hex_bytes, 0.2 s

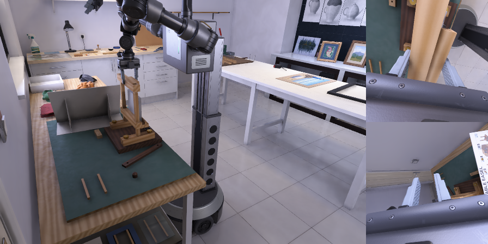R -554 22 1531, -27 51 -82, -26 78 57, 30. L -288 376 1298, -1 100 0, 86 0 51, 62. Base. Camera 736, 1 43 90, 100 -1 0

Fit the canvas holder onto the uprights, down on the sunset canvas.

800800800800800800BB07FC80383E80080080087A800800800
